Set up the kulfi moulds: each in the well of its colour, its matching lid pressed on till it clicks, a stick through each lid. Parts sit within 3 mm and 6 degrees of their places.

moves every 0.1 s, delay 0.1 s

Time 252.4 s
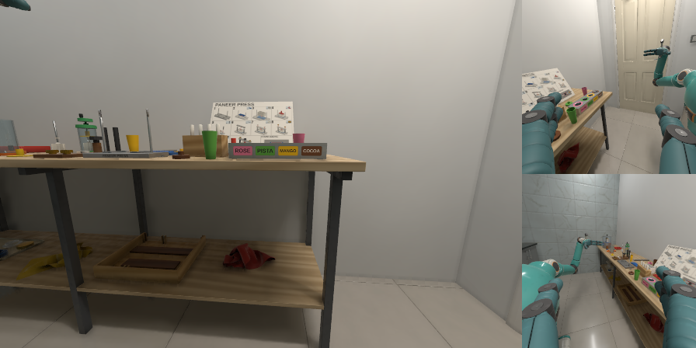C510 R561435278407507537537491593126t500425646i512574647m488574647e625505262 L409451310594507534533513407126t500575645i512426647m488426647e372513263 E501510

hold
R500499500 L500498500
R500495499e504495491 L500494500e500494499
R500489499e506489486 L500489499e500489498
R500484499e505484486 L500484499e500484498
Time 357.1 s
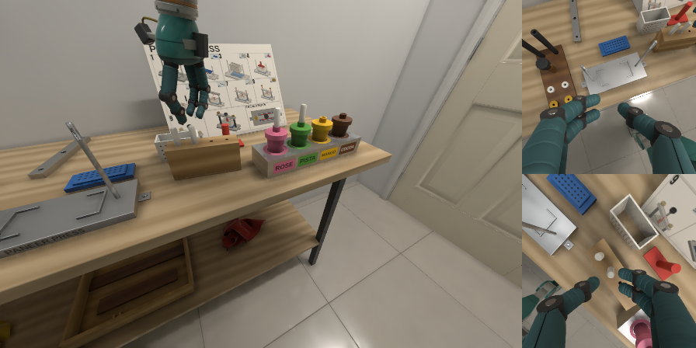C536 R460529337485599504528500596026t500478646i512521647m488521647e540479313 L404510269498592539600500506024t500521645i512480647m488480646e373464180 E473536

hold
hold
R500510500t500506500i500495500m500495500
R500520501
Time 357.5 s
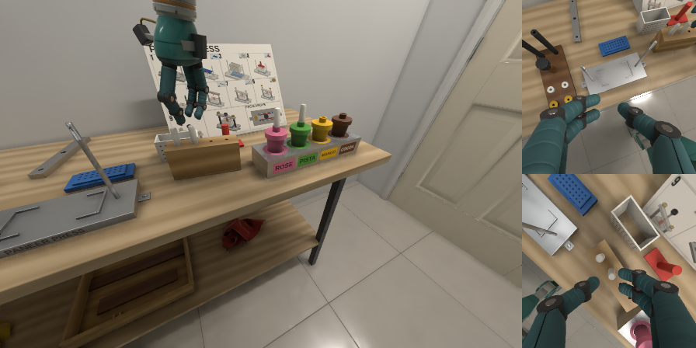C536 R459529337485599504528500596025t500478646i512521647m488521647e539479312 L404510269498592539600500506024t500521645i512480647m488480646e373464180 E473536

R500523501t500506500i500494500m500494500
R501519501t500506500i500494500m500494500
R500511500501499500500t500505500i500494500m500494500
Rt500502499i500499499m500499499
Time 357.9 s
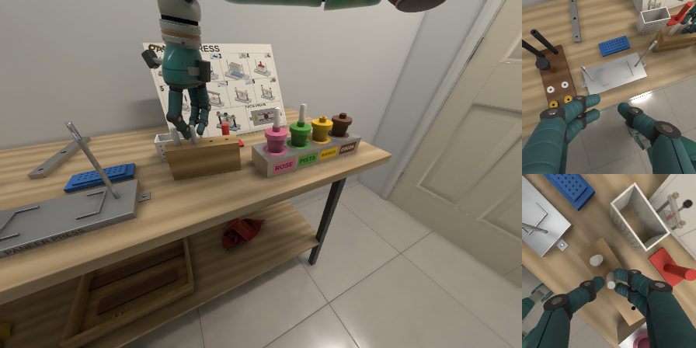C536 R459538338485599504528501596011t500486646i512514647m488514647e539483312 L404510269498592539600500506024t500521645i512480647m488480646e373464180 E473536

R500500500500500500500t500505498i500496498m500496498
Rt500509496i500493497m500493497
Rt500511495i500491497m500491497
hold
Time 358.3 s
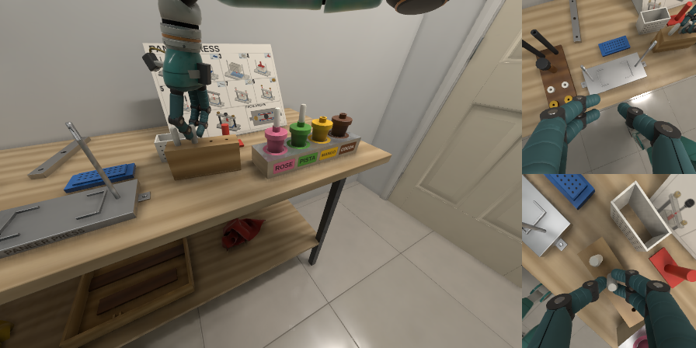C536 R459538338485599504527500596003t500490644i512511646m488511646e539484312 L404510269498592539600500506024t500521645i512480647m488480646e373464180 E473536

Rt500509497
Ri500494498
hold
hold
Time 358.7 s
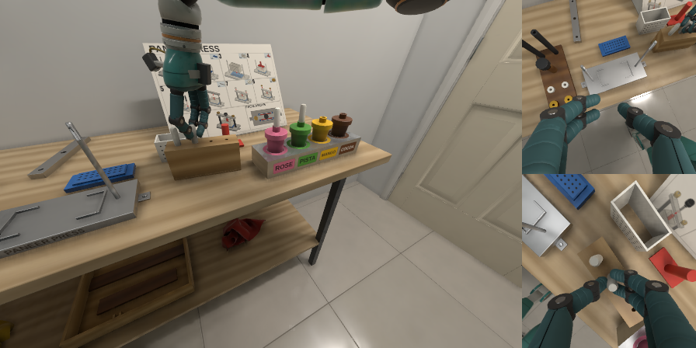C536 R459538338485599504527500596002t500491645i512510646m488511646e539484312 L404510269498592539600500506024t500521645i512480647m488480646e373464180 E473536

R500497500
R500492500t500506497i500495498m500493498
R500482500
R500471500i500496499m500494498
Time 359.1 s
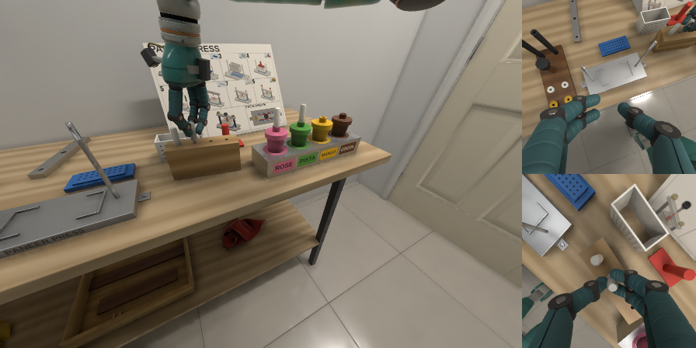C536 R459536338485599504527500596002t500491645i512510646m488511646e539483312 L404510269498592539600500506024t500521645i512480647m488480646e373464180 E473536

R500462501t500506498
R501459501
R509461503500501500500t500505498e507478504
R520466506500503500500i500497499m500496499e517480506
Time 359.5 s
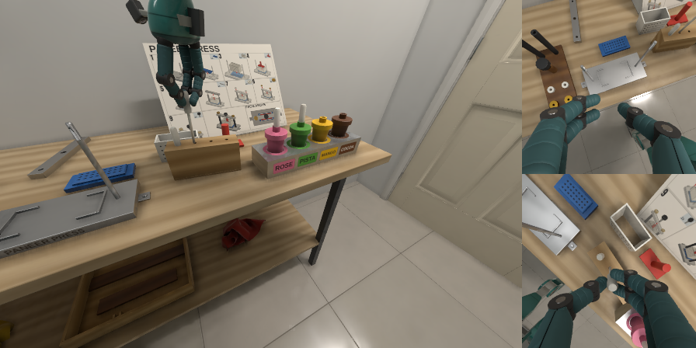C536 R460519338485599504527500596003t500490645i512510646m488511646e539476313 L404510269498592539600500506024t500521645i512480647m488480646e373464180 E473536

R531471509500509500500t500504498i500498499
R538474511500515500500t500503498m500497499
R544477512499517500500i500498499
R547479513499516499500t500503499
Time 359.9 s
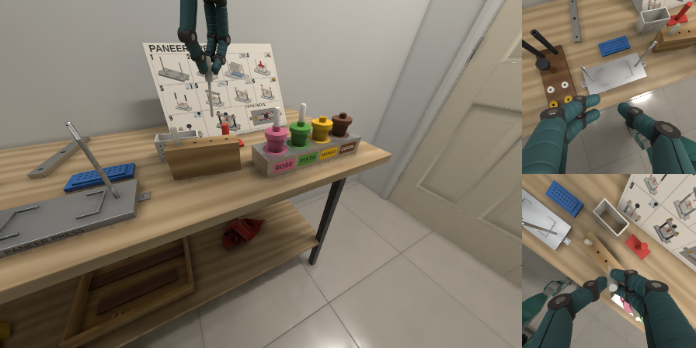C536 R474506342485599507543500590003t500490645i512510646m488511646e550469315 L404510269498592539600500506024t500521645i512480647m488480646e372464180 E473536

R548481513500515499500t500505498i500497499m500495498
R549484513500515500500t500506497i500496498m500494497
R550488514500516500500e539491495
R550490514500516499500t500506498m500494498e538491493
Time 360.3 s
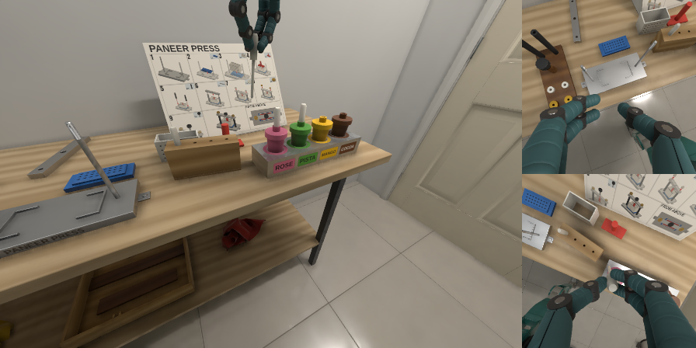C536 R496499348487599510563500578003t500490644i512510646m488510646e567465315 L404510269498592539600500506024t500521645i512480647m488480646e373464180 E473536

R551494514499516499500t500508497i500495498m500493497e537494491
R551499514499516500500m500492497e536497490
R550502514500517500500t500509496e535497488
R547508513500517499500
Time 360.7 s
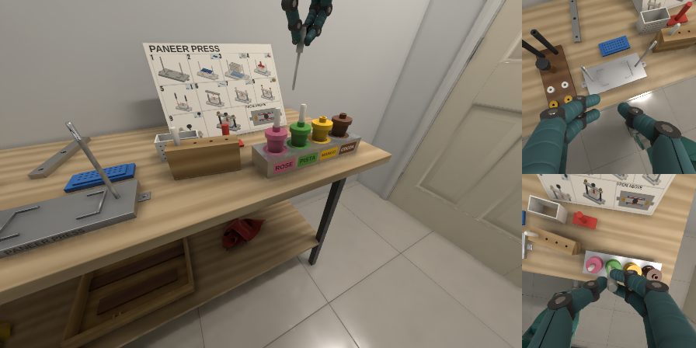C536 R519497354490599512580501560002t500490645i512509645m488510646e584463311 L404510269498592539600500506024t500521645i512480647m488480646e373464180 E473536

R541516511500514499500t500507497m500493497
R534523509500510499500
R522526506500505500500
R510524502
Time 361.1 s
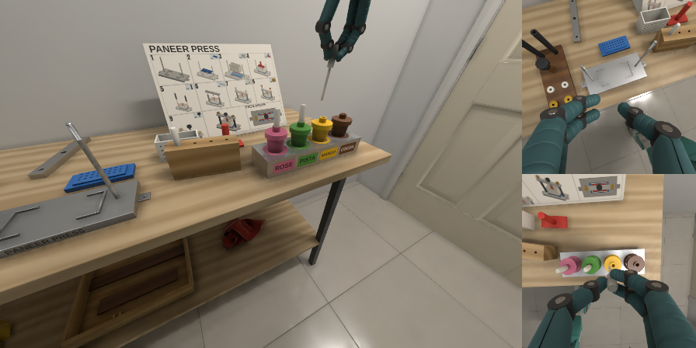C536 R536505359494599514590500543002t500491645i512509645m488510646e596464306 L404510269498592539600500506024t500521645i512480647m488480646e373464180 E473536

R503514500
R500504500
hold
hold
R498503500499500497500
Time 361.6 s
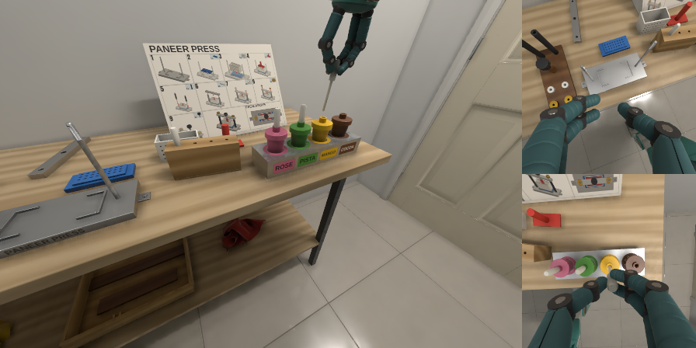C536 R537510359493599514590500543002t500491645i512509645m488510646e599466305 L404510269498592539600500506024t500521645i512480647m488480646e373464180 E473536

R497506500497500494500
R497508500
R498508500
R501509499500500499500
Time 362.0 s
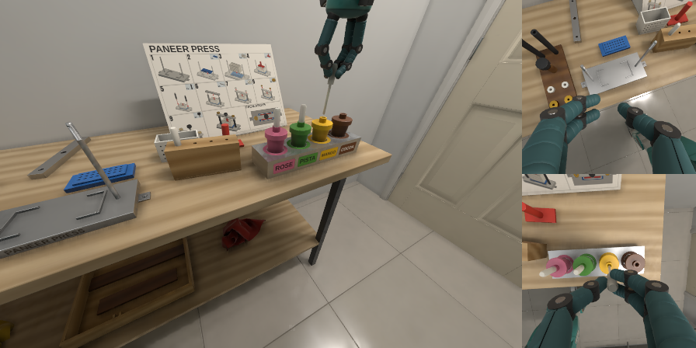C536 R536512359498599511590497543002t500491645i512509645m488510646e596467307 L404510269498592539600500506024t500521645i512480647m488480646e373464180 E473536

R501511499
R500516500
R500522500
R500526500
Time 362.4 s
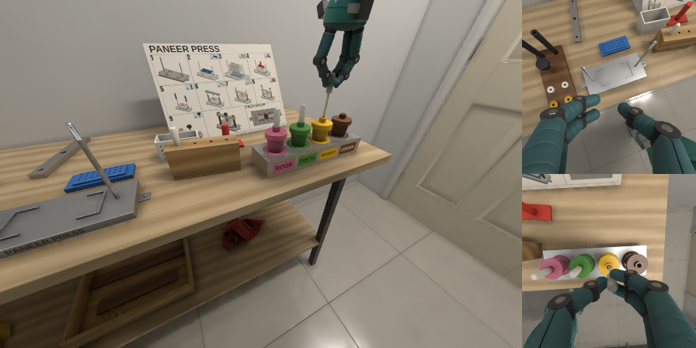C536 R536518359499599511590496543002t500491645i512509645m488510646e596469307 L404510269498592539600500506024t500521645i512480647m488480646e373464180 E473536

R500526500
R500524500
R500521499
R500512500
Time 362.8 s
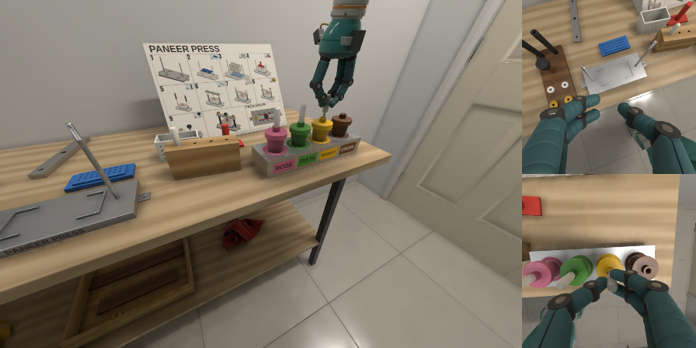C536 R536529359499599511590496543002t500491645i512509645m488510646e596474306 L404510269498592539600500506024t500521645i512480647m488480646e373464180 E473536

R500504500
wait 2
Rt500504499i500498500m500496499
R500501500t500499500i500499500m500500501
Rt500498500i500502500m500501500
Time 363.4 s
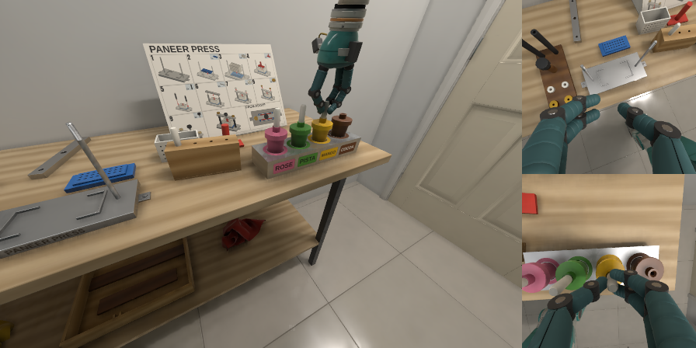C536 R536531359499599511590496543003t500490645i512510646m488511646e596475306 L404510269498592539600500506024t500521645i512480647m488480646e373464180 E473536

Rt500497500i500503500m500503500
Rt500497500i500505500m500504500
Rt500493500i500507500m500507500
Rt500493500i500507500m500507500
Ri500505501m500504501
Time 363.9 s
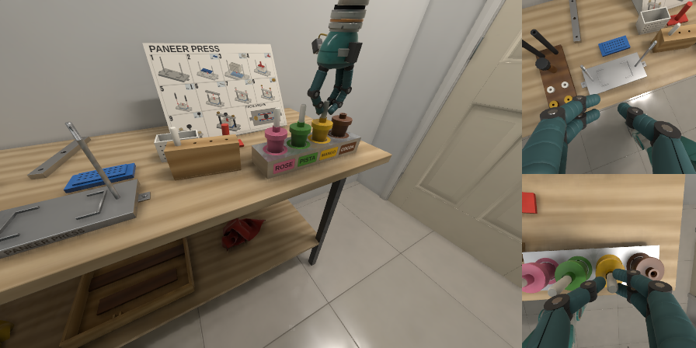C536 R536532359499599511590496543011t500486645i512514646m488515646e596475306 L404510269498592539600500506024t500521645i512480647m488480646e373464180 E473536

R500499500t500495501i500504501m500504501
R500498500i500503501
R500495500m500502500e501494500
R500484500t500499500
